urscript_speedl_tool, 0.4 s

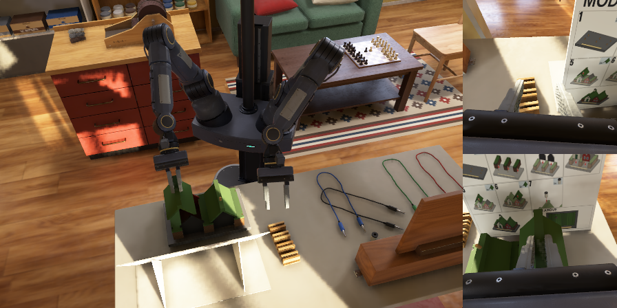R -222 943 794, 18 62 -76, -97 0 -23, 15. L 106 953 724, 4 67 -74, -100 0 -5, 50. Base. Camera 1148, -3 70 71, 100 4 0

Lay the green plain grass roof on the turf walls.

speedl(in_tool([-0.080, -0.059, 0.056, 0.00, 0.00, 0.00]), a=5) # right
rq_move(255) # right
speedl(in_tool([0.003, -0.217, 0.095, -0.14, 0.03, 0.11]), a=5) # left
rq_move(139) # left
set_base([0.000, 0.000, 0.000])
